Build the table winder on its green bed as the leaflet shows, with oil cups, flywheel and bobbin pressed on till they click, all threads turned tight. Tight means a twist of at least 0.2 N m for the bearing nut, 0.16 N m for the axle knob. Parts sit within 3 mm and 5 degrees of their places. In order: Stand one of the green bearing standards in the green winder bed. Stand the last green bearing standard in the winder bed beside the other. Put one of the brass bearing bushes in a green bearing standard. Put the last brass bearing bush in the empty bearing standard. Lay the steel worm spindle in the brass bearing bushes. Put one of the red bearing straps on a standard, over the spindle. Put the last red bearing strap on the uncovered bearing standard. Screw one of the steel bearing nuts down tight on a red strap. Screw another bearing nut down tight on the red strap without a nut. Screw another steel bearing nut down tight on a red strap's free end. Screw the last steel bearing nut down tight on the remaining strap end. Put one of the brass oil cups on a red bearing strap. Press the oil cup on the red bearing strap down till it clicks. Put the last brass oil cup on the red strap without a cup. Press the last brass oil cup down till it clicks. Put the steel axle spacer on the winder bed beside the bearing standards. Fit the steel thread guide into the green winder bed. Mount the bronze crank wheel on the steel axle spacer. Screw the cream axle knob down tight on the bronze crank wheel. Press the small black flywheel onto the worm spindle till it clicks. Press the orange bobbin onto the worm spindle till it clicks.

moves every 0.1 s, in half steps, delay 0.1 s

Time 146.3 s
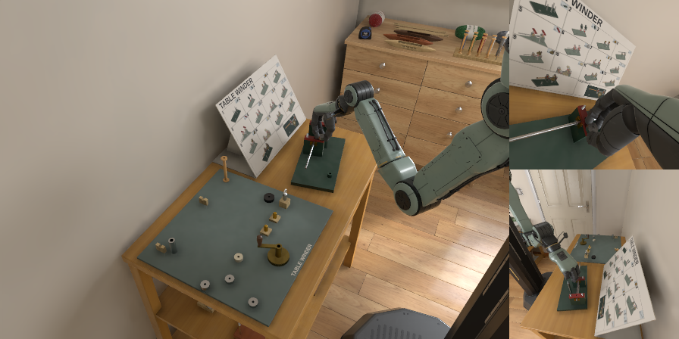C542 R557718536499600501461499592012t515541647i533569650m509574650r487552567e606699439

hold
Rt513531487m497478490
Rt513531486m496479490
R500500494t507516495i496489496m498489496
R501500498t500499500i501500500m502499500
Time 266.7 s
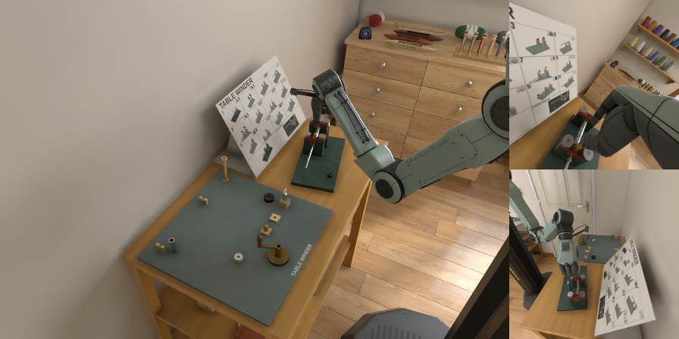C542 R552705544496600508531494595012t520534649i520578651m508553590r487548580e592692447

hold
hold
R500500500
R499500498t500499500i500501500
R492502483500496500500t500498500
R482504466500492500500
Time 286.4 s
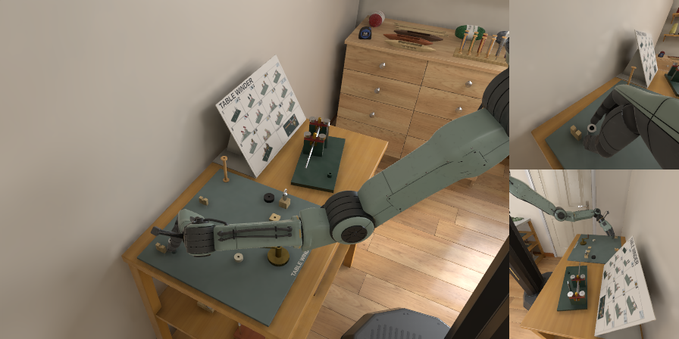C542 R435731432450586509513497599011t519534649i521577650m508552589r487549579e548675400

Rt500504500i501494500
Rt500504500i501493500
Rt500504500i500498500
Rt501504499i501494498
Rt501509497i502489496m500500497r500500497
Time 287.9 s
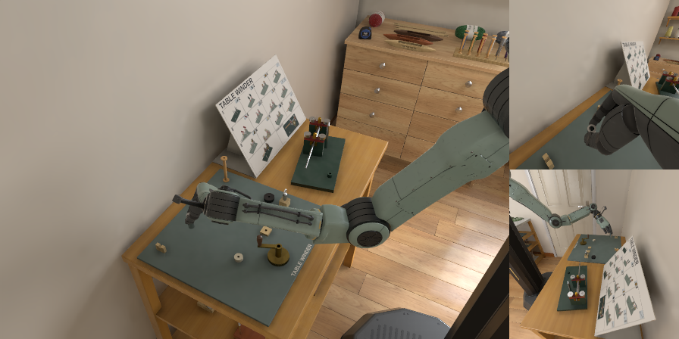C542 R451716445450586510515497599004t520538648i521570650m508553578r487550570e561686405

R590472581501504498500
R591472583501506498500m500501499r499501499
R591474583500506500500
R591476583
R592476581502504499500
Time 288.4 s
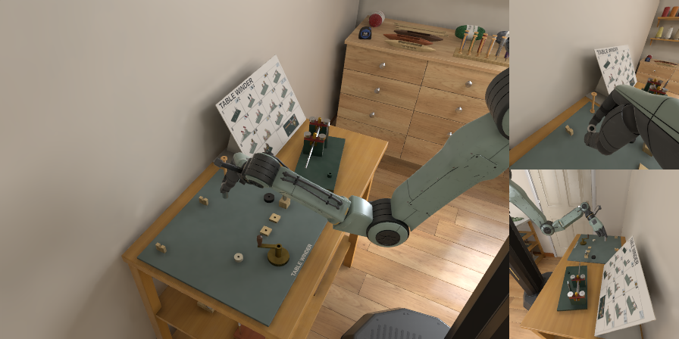C542 R478708470451586511518498598005t520538648i521570650m508555576r486551567e581697414

R592476581502506499500
R592478581500506500500
R591480583500506500500
R591478583501506498500
R592478581501506498500
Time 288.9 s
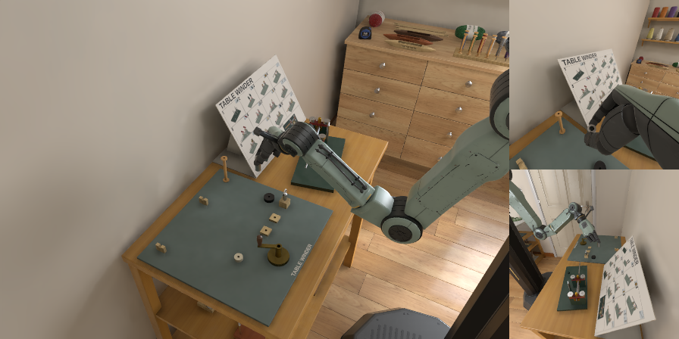C542 R504702493451586513523498597005t520538648i521570650m508555576r486551567e593701420

R590478581502506501500
R590480581502506501500
R592482581501506498500
R592482581501506498500
R592482581
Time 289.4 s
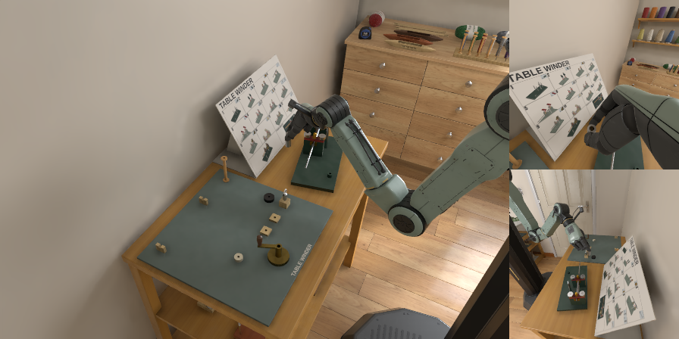C542 R530696516452586516527498596005t520538648i521570650m508555576r486551567e600701427

R592484581502504501500
R588486578502506501500
R583488575
R574490568501504498500
R567494558501504498500
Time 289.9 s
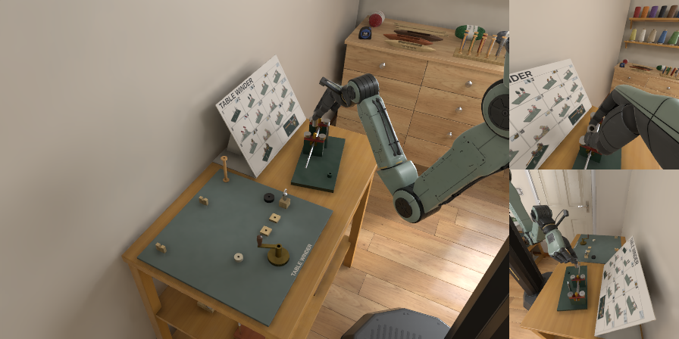C542 R554693538452586517530498595005t520538648i521570650m508555576r486551567e605700437

R555500548
R544508537
R528516524
R515518514
R505512505
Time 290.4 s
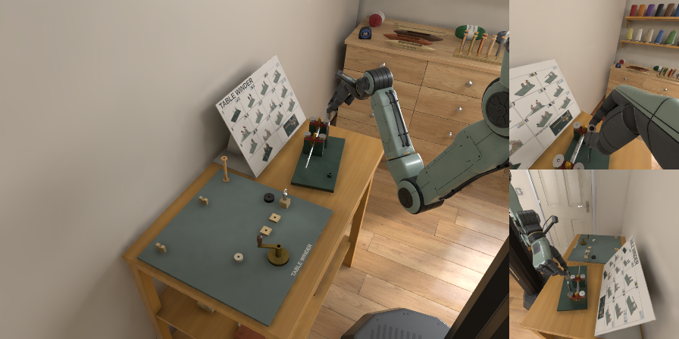C542 R564696547453586517531498595005t520538648i521570650m508555576r486551567e609699441

hold
hold
hold
hold
R500502500
R502508501
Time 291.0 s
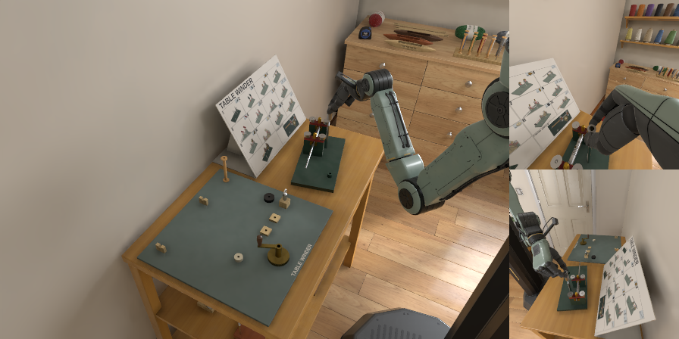C542 R564696547453586518531497595005t520538648i521570650m508555576r486551567e609699440

R502510501
R501510498
R501510498
R500510500
R500510500
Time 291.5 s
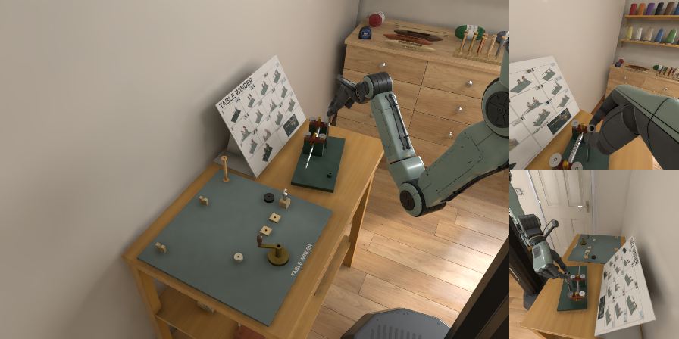C542 R565699547453586518531497595005t520538648i521570650m508555576r486551567e610700439

R500510500
R500510500
R500508500
R500506500
R500506500
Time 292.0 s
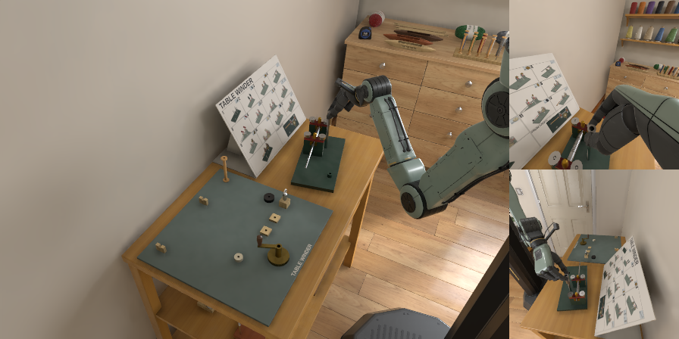C542 R565702547453586518531497595005t520538648i521570650m508555576r486551567e610700438

R501508498
R501508498
R500508500
R500506500
hold
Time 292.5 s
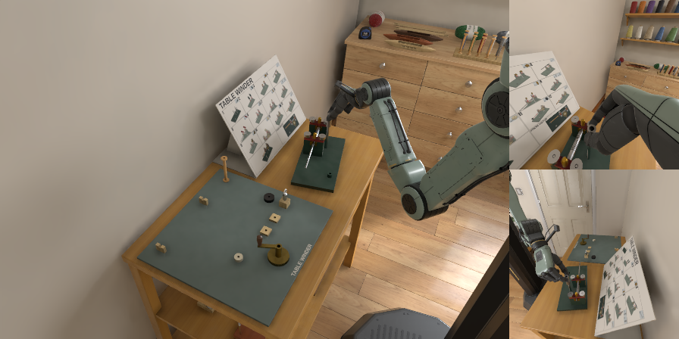C542 R565704547453586518531497595005t520538648i521570650m508555576r486551567e610701437

hold
R500510500
R500522500
R500530500
R500536500
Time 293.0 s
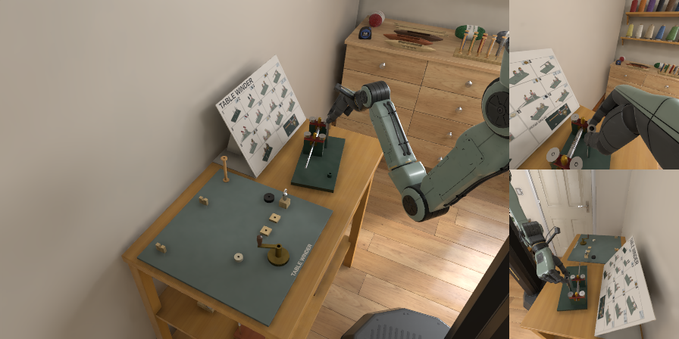C542 R565707547453586518531497595005t520538648i521570650m508555576r486551567e611701435

R501544498
R501548498
R500548500
R500544500
R500538500
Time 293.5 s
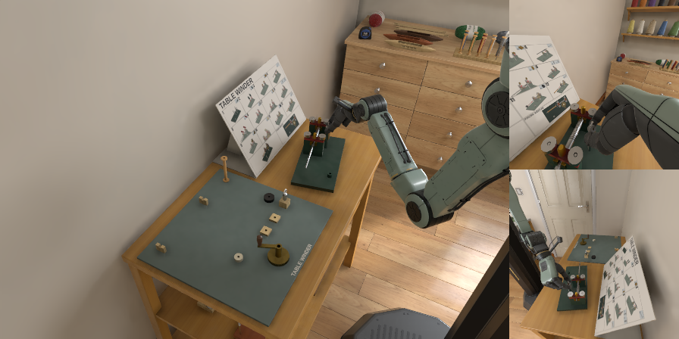C542 R565720547453586518531497595005t520538648i521570650m508555576r486551567e613703430

R500532500
R500526500
R501522498
R501514498
R500510500
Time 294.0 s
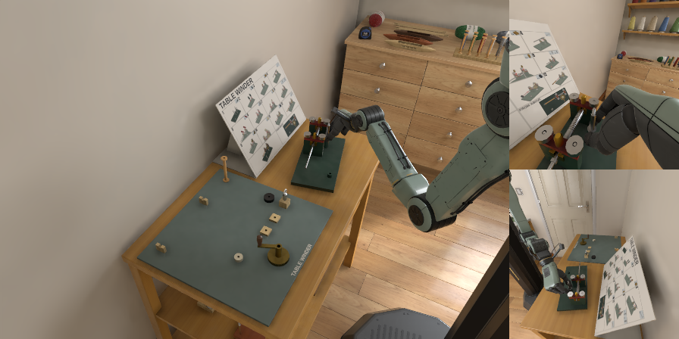C542 R565728547453586518531497595005t520538648i521570650m508555576r486551567e613703428

R500506500
hold
hold
Rt501507498i501493498
Rt501500500i500499500
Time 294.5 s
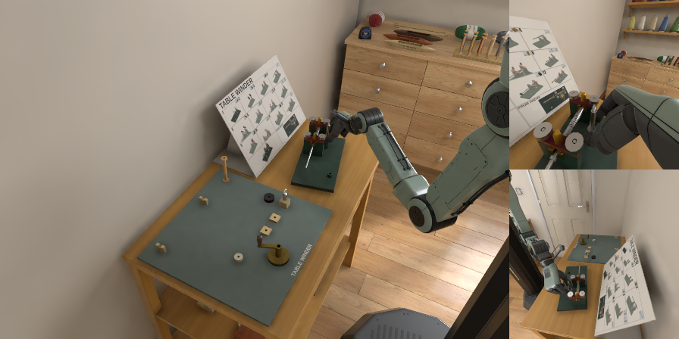C542 R565729547453586518531497595005t520538648i521570650m508555576r486551567e613703428

R500498500t500499500i500501500
hold
Rt500499500i500501500
R502496499
R505490497t500495500i499505500m500500501r500500501
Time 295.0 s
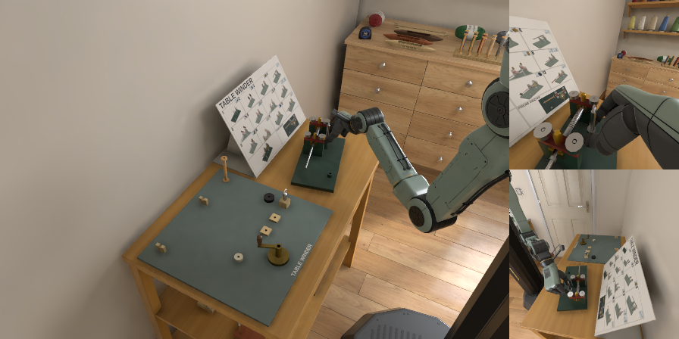C542 R565729547453586518531497595008t520536649i521572651m508555576r486551567e613703428

R507484498t500492500i499510499m500501504r500498505
R509474496t500494500m500498508r501497508
R514464494t500498500m500496507r501497508
R517460492t500501500m500498507r500499506
R516460494m499500506r500500504
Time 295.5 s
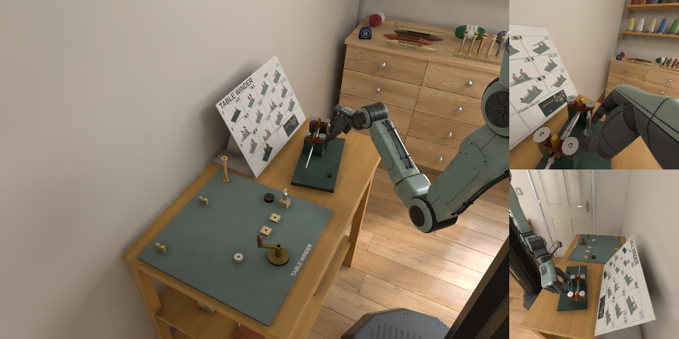C542 R567723546453586518531497595019t520529649i520581650m508552583r487548575e614703428

R514466495m500500503
R511474497m500501502
R507486498
hold
hold
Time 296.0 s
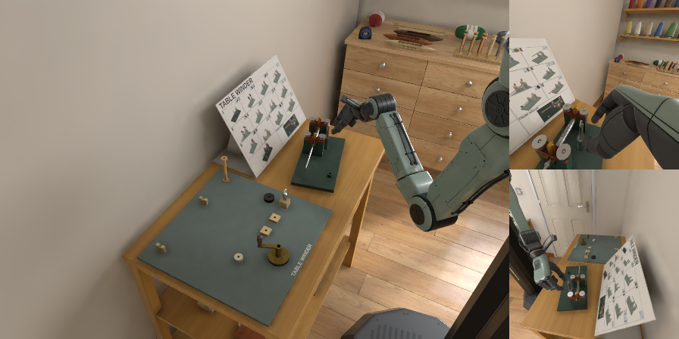C542 R571715545453586518531497595018t520530649i520582650m508553589r487548579e614703429

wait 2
Rt500499500i500502501m500500501
Rt499490502i500511502m499501511
Rt499475502i504525502m498517541
Rt500466500i508534500m497550556
Rt501469497i506525498m499566543
Rt501481496i506516496m502547516
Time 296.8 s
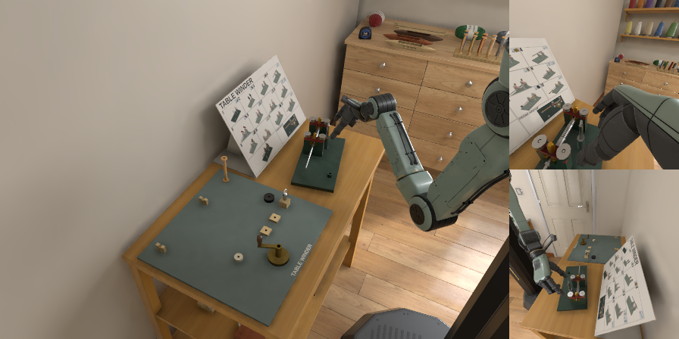C542 R570715545453586518531497595094t519495650i527618651m505599648r487548579e614703429

Ri504507498m503527501
Rt500497499
hold
hold
R495482495499498498500t500507501i500499500m500498500
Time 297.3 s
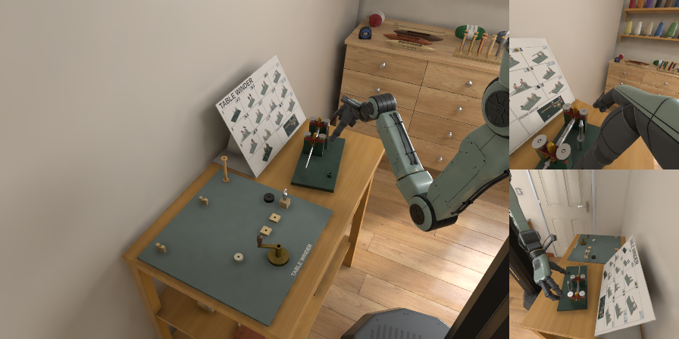C542 R570715545453586518531497595115t520487647i531624650m508626650r487548579e614703429

R491460489499496496500t500510501i500495500m500494500
R484442483498494493500t500512501i500493500m500491500
R475438470496490491500t500511500i500494498m500490500
R459458447495486486500t500510500i500495498m500490500
R442486426496482484500t500510500i500495499m500490500
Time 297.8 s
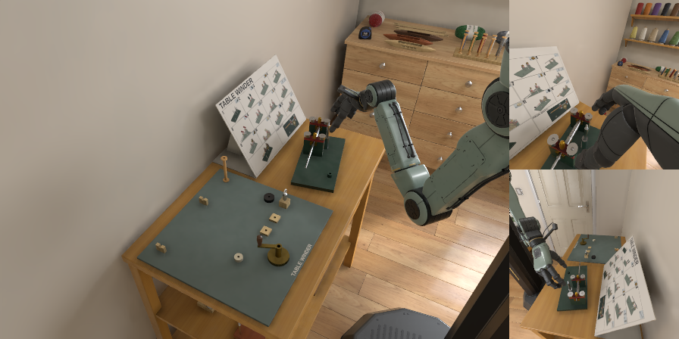C542 R565702537459590513524497597089t520504649i530612650m508613649r487548579e611702433

R431508412497478482500t500510500i500493500m500489500
R428520407496476478500t500511500i500490500m500489500
R427526405496476478500t500511500i500489500m500489500
R428528407498476479500t500510500i500489500m500489500
R428530407500476479500t500508500i500490500m500489500
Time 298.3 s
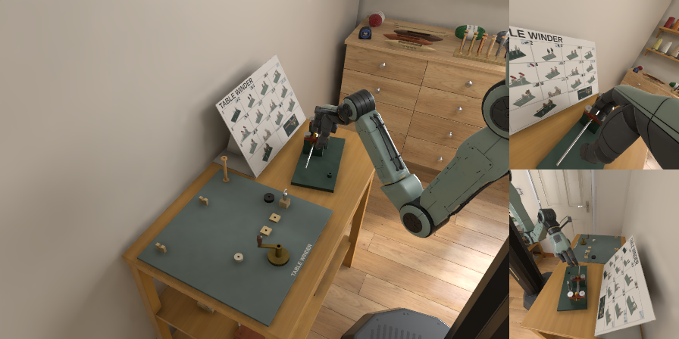C542 R548707514474596505505496600060t520519649i530599650m508597650r487548579e607703425

R429528406500476479500t500508500i500490500m500490500
R432528409500478479500t500508500i500489500m500490500
R436526416500480484500t500508500i500489500m500495500
R442524424499484487500t500502500i500495500m500495500
R450522434501486488500t500503500i500496500m500496500
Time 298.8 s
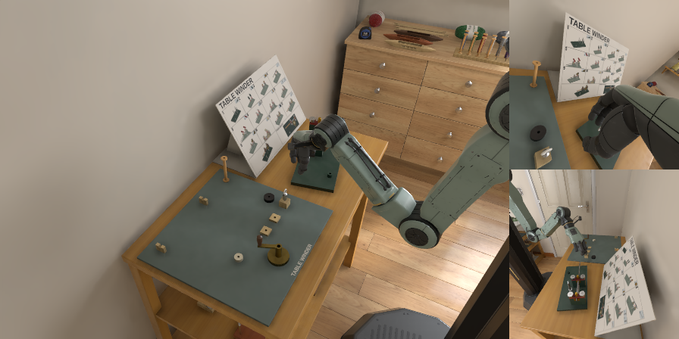C542 R528715487493600503483496598031t520531649i530581650m508582650r487548579e603704417

R457518445500488492500i500499500m500499500
R465514453500492494500t500507498i500496499m500498499r500500498
R475510464499494496500t500501500i500499500m500499500r500500501
R480506474499496498500t500503500i500498500m500498500r500501500
R489504487t500498501i500501501m500500501r500500501
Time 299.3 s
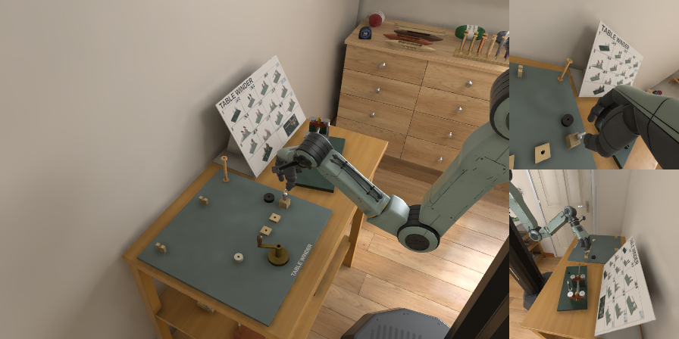C542 R519719475499600503476497597025t520535648i530579650m508579649r487548579e600704414

hold
hold
hold
R502512501
R502526501
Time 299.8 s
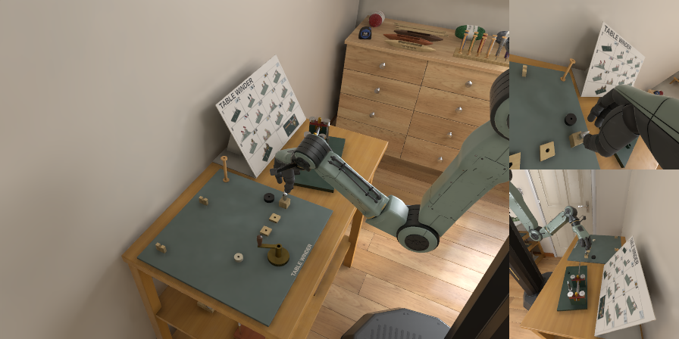C542 R519720475499600503475497597026t520534649i530580650m508579650r487548579e601704414

R500536500500498500500
R500538500
R502534501
R500528500
R500522500
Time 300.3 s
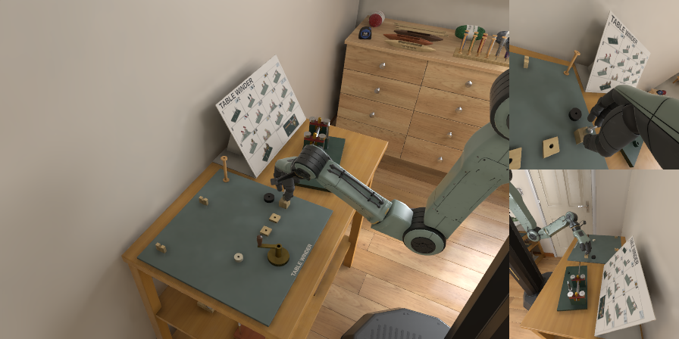C542 R519729475499600503474497597026t520534649i530580650m508579650r487548579e604705412

R500514500
R500508500
R500502500
hold
hold
Rt500504500i500495500m500496500
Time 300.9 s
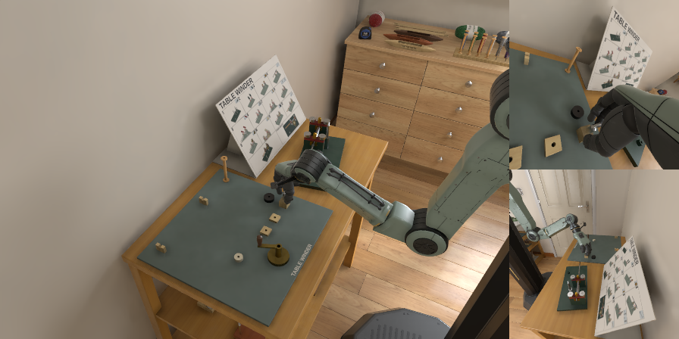C542 R519731475499600503475497597026t520534649i530580650m508579650r487548579e605705412

Rt500505500i500493500m500495500
Rt500505500i500493500m500494500
Rt500504500i500493500m500494500
Rt499504500i500493500m500494500
Rt499504500i500493499m500494500
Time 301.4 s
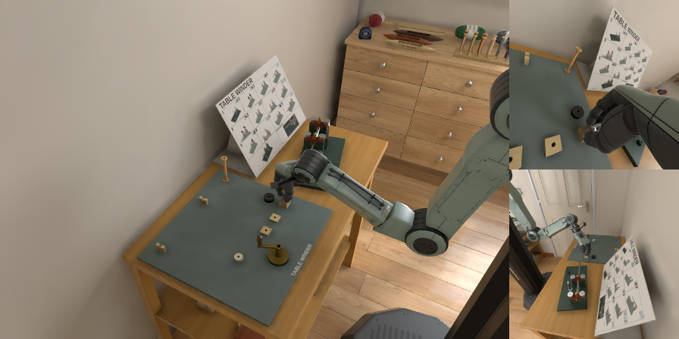C542 R519731475499600503475497597012t520540649i531570651m508571650r487548579e605705412

Rt500505500i500493499m500494500
Rt500501499i500498499m500499499
Rt501506498i499498499m500498498r500500499
Rt501511496i499496498m500496497r500500496
Rt502514496i499494498m499494497
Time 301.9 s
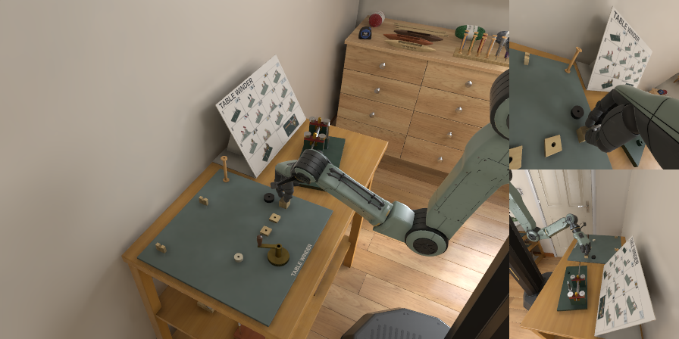C542 R519731475499600503474497597005t519543648i531565650m508568650r487548578e605705412

Rr500500496
R500490500i498494498r500500497
R500476500t501510497i498493498m500494498r500500497
R500458500t500506498i499495498m500496498r500501497
R502440501r500501497
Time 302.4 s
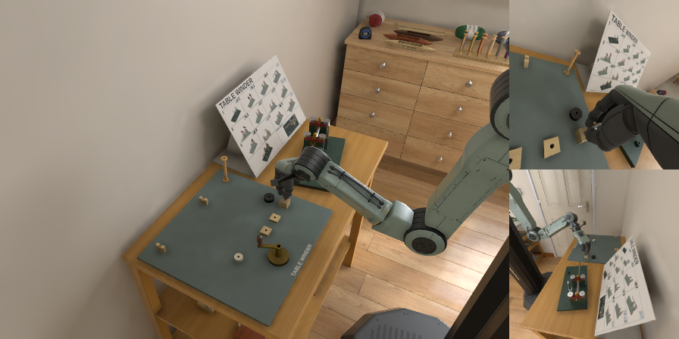C542 R519726475499600503474497597003t519544648i531565650m507567650r487549572e603704413

R517434513500498500500r500501497
R546442536500496500500t501508498r500501497
R572462553500492500500t501509497
R584482563500488500500t501510497i498495498m500495498r500501498
R588496566500486500500t501511496i498494498r500502499
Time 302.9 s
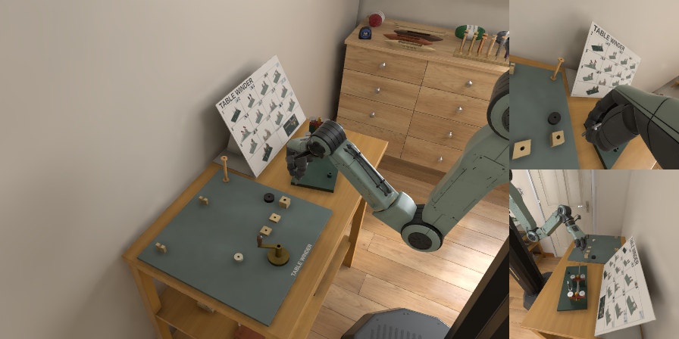C542 R533713486498600503468497595002t519544648i531565650m507567649r487550568e606705415

R586506563501484498500i498493498
R583508560502484499500m500494498
R576512556502488501500
R565514549500492500500
R553520540501494498500
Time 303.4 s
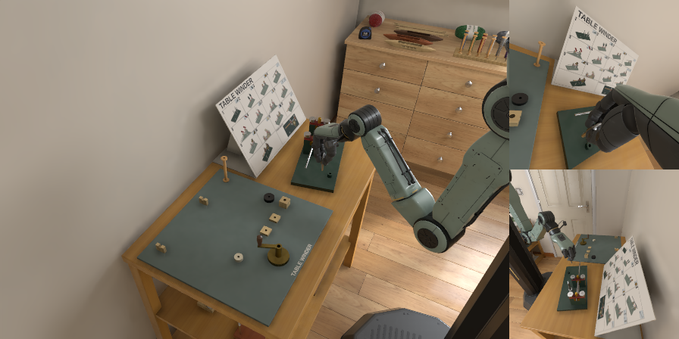C542 R554715501498600503457497590002t519544648i531564650m508567650r487552567e614706415

R540526530502496499500
R522528517
R510524507500500500500
hold
R500504500
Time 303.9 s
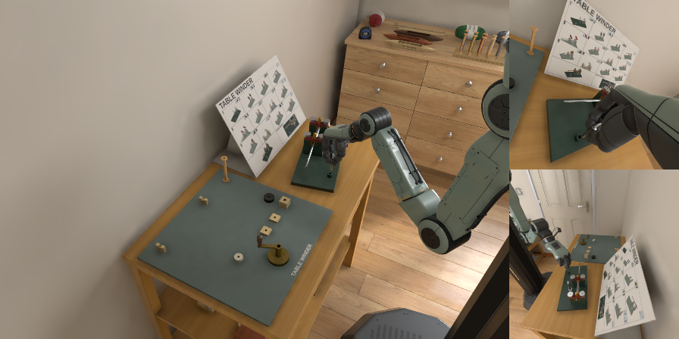C542 R561722507498600502454497589002t519544648i531564650m508567650r487552567e617706414

hold
hold
hold
R500504500
R501510498501500498500
R499512498
